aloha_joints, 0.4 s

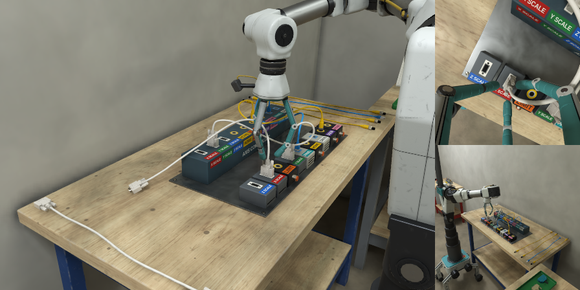R joints 114 56 -118 122 -85 76 -28, 387 -188 112, 0 0 -100, 1 -100 0, 33, tips 0 -22 200, 20 11 200, -20 12 200. Torso joints 374. Base. Camera -22 609 532, 53 -74 -41, -82 -58 0
[1.989, 0.977, -2.064, 2.133, -1.477, 1.321, -0.488, 0.19, 0.000, -0.022, 0.200, 0.020, 0.011, 0.200, -0.020, 0.012, 0.200, 0.374, 0.000, 0.000, 0.000]

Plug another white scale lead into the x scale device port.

[1.997, 0.980, -2.054, 2.134, -1.464, 1.335, -0.491, 0.19, 0.000, -0.023, 0.200, 0.020, 0.012, 0.200, -0.020, 0.012, 0.200, 0.373, 0.000, 0.000, 0.000]
